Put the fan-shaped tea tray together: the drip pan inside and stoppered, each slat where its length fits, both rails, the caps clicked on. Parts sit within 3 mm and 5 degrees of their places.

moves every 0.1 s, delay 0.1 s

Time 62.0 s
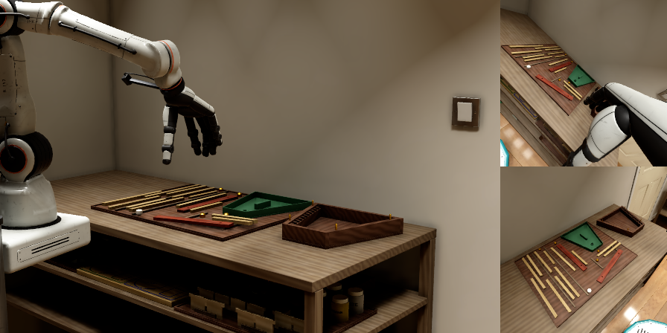C510 R457569726500600500548499588136t521485675i530648677m506649678r482650673l460647646e347479708

hold
B505498500
B517494500
B532488500
B541485500
R502501502 B543484500
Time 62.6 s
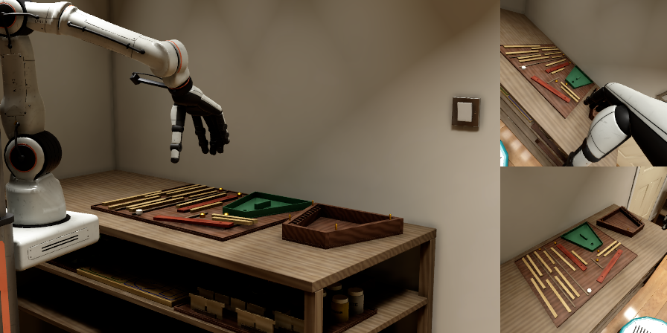C510 R462568730501600501548499588136t521484675i530648677m506649678r482650673l460647646e352479713

B536487500
B523492500
hold
hold
hold
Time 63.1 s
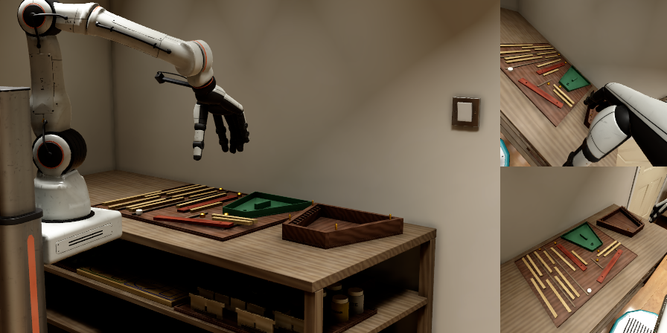C510 R475569742500600500548500588136t521484675i530648677m506649678r482650673l460647646e365479725

hold
hold
hold
hold
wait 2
Ri501500500m501500500r500478502l501493503
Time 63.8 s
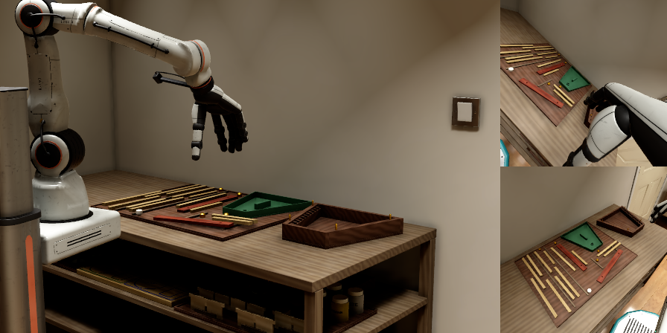C510 R475569741500600500548499588136t521484675i530648677m506649678r482650673l460647646e365479724

Ri503500500m502500500r501439488l503462509
Ri503500500m503500500r503413448l509419487
Rr503436425l509419447
Rr502475440l505454435
Rr501498473l502492455
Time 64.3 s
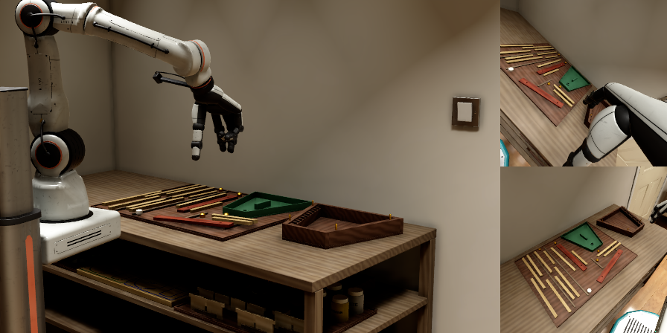C510 R475569741500600500548499588136t521484675i533648677m509649678r485556609l470555614e365479724

Ri501500500
Rt500501500i501496501m500498500r500500497l501502495
R501500504500502500500t500507501i500490501m500493500
R503500509500504500500t500512501i500486501m500488500
R504499516500507500500t500515501i500489500m500488500
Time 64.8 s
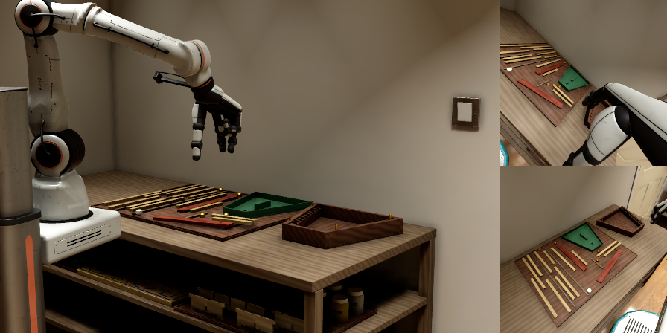C510 R475569742500600501549499587136t521487676i534643678m509646678r486557594l470555585e365479724

R506499520500509500500t500513500i500489500m500488500
R506500522500509499500t500512500i500490500m500488500
R506500521500509499500t500513500i500489500m500488500
R506499520500509499500t500513500i500489500m500488500
R506499519500509499500t500511500i500489500m500488500
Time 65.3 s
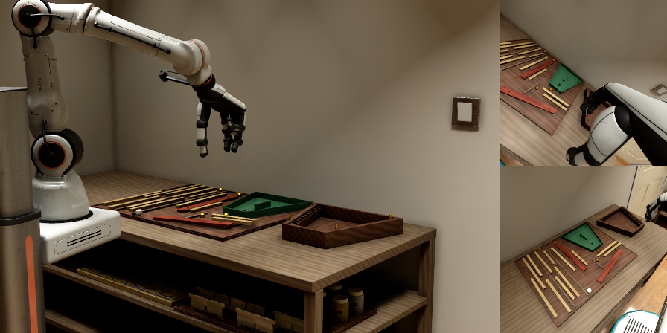C510 R478569752500600500562500578094t522509677i534623678m509626678r486557594l470556585e363479723

R506500519500509499500t500510500i500489500m500488500
R505500519501508499500t500509500i500489500m500488500
R505499518501508499500t500509500i500495500m500495500
R505499517500508499500t500502500i500496500m500495500
R505499516500507499500t500502500m500497500
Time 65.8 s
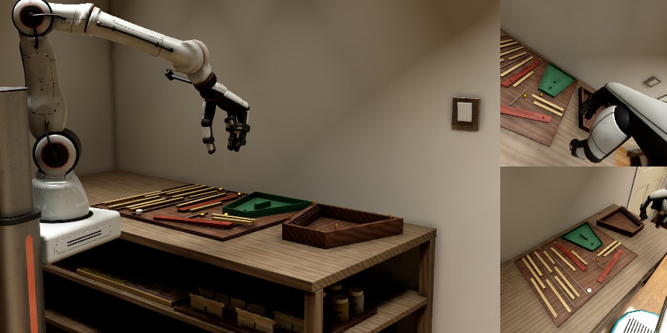C510 R482569763500600500575500566060t522526677i533607678m509608678r486557594l470556585e362479722

R505500515500506499500i500497500m500498500
R505500515500506499500t500512499i500493499m500495499r500501497l500500497
R504500515501507499500t500502500i500500499m500499500r501500500l500500499
R504499514501507499500i500502500r500500501
R504499514500506499500r500500502l501500501
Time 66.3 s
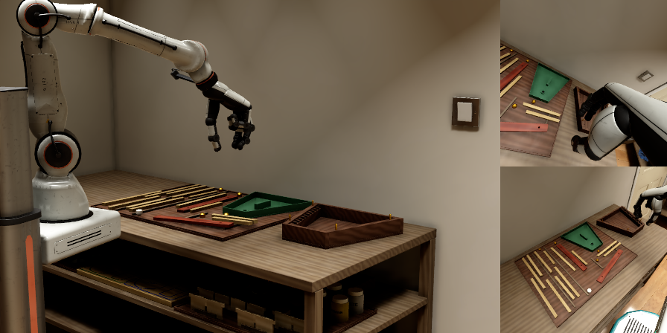C510 R485569772500600500583500556050t522532676i533602678m509603678r486557593l469556583e364479721

R504499514500506500500
R504499514500506500500
R504500514500506499500
R504500514500506499500
R504499513500506500500
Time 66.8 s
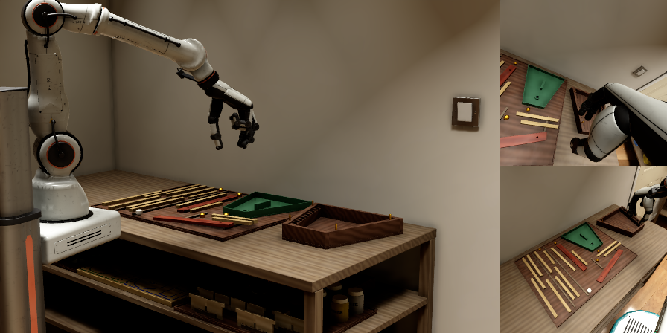C510 R487569779500600500589500545054t521529677i534605678m509604678r486557594l470556584e368478721

R505499513500506500500
R504500514501506499500
R504500515501506499500
R504499515500507500500
R505500515500507500500
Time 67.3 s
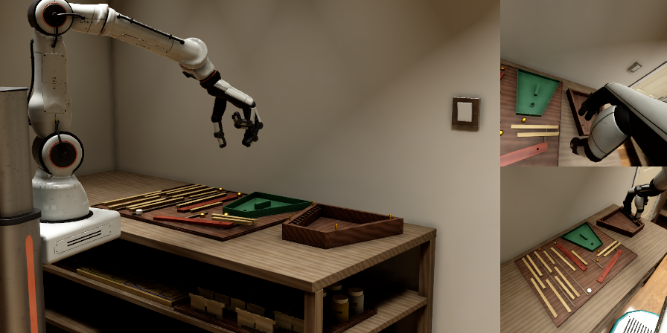C510 R490569787500600500594500534054t521529677i534605678m509604678r486557594l470556584e372478723

R506499516500507499500
R505500517500508500500
R506500519500508500500
R506502520500508500500
R506505521500509499500
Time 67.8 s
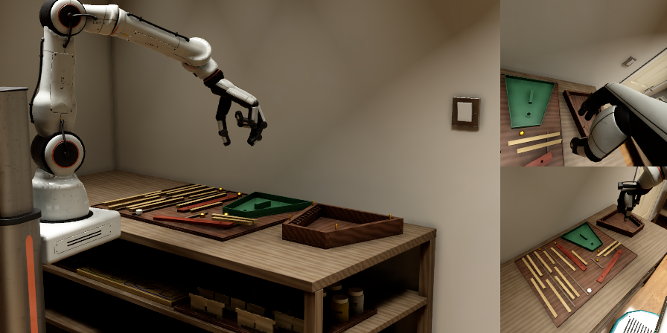C510 R493569797500600500598500520054t521529677i534605678m509604678r486557594l470556584e379479728

R506508521500510499500
R507512522500510500500
R508516524500511500500
R508521526500512499500
R508524528500512499500
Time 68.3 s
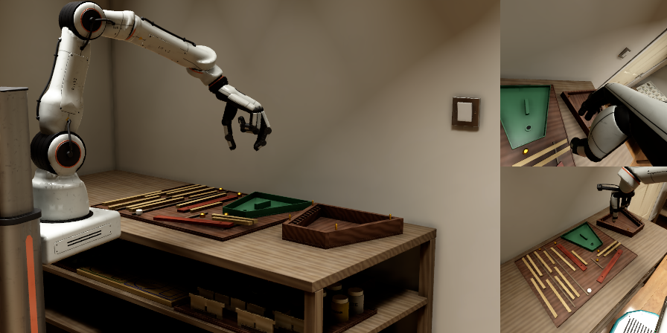C510 R498576809500600500600500499054t521529677i534605678m509604678r486557594l470556584e389481738

R510528531500514500500
R511532535500516500500
R511534536500516499500
R511533536500516499500
R511530533501515499500
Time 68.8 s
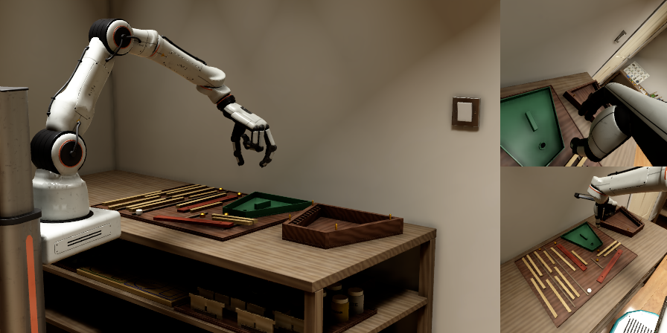C510 R503591826500600499596500474054t521529677i534605678m509604678r486557594l470556584e404492758

R510527530501514499500
R509524527501513499500
R508523525500511500500
R507521522500510500500
R506519520501509499500
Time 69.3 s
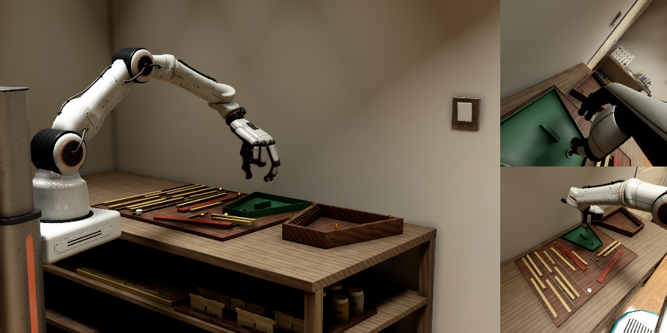C510 R509607844499600499585500447054t521529677i534605678m509604678r486557594l470556584e416512778

R506518519501508499500
R505519517501507500500
R505521514500506500500
R504522512500506499500
R502518508
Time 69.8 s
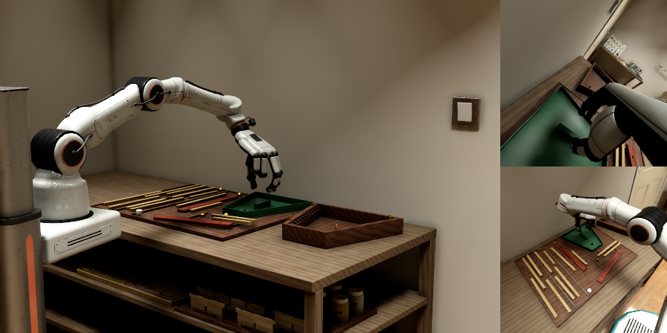C510 R512618853500600499576500435054t521529677i534605678m509604678r486557594l470556584e422534789

R501513503501501500500
R501505500
hold
hold
hold
hold
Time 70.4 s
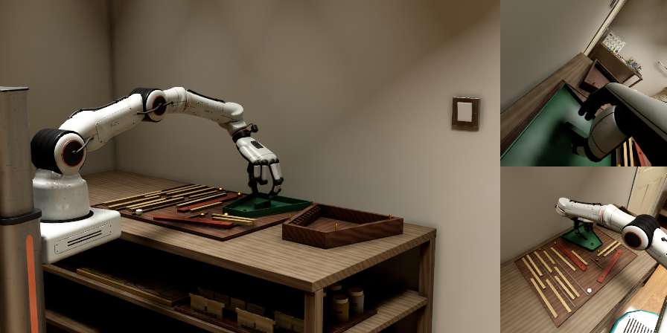C510 R513623855500600500575500434054t521529677i534605678m509604678r486557594l470556584e423542792

hold
hold
R498498498
hold
R499498498
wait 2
